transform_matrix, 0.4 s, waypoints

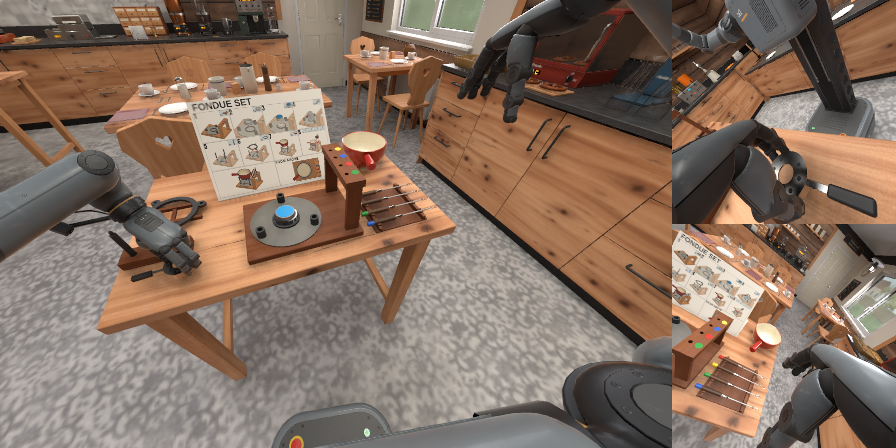R 512 -325 1160, 0 0 -100, 100 0 0, 96, tips 17 -13 122, 29 106 123, 6 107 125, -18 107 121. L 488 322 841, -1 -1 -100, 46 89 -1, 59, tips 16 -8 124, 27 -83 125, 6 -84 125, -13 -41 58. Base. Camera 131 -10 1286, 70 -9 -71, -13 -99 0
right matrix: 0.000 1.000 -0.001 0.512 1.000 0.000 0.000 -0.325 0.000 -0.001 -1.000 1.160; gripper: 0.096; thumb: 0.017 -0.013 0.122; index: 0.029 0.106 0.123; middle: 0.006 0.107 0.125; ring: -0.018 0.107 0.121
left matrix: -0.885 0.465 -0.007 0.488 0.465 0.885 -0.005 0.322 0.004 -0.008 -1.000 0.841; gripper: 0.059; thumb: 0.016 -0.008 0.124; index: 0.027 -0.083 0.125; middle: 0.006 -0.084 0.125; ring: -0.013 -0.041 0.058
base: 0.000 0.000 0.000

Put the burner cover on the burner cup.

left matrix: -0.977 0.213 -0.007 0.512 0.213 0.977 0.000 0.276 0.007 -0.001 -1.000 0.882; gripper: 0.045; thumb: 0.018 -0.021 0.123; index: 0.026 -0.076 0.125; middle: 0.006 -0.077 0.124; ring: -0.013 -0.042 0.056
